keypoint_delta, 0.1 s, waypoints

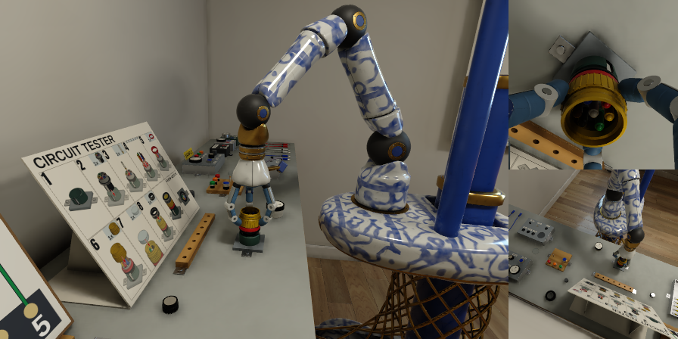R -2 317 644, -1 100 0, 6 0 -100, 45, tips 0 -30 146, 27 15 146, -27 15 146. Base. Camera 390, 1 29 96, 100 -3 0

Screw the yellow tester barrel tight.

R500499499515500484486500516t500522491i471484485m528485486 B500500500
